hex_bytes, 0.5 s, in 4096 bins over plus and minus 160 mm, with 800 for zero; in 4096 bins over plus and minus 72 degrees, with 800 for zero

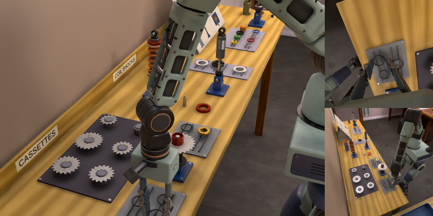R -19 773 776, 0 100 1, -92 -1 39, 40. Base. Camera 806, 0 53 85, 100 0 0

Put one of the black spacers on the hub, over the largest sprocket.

58884845E8037FD8BFBCF800800800
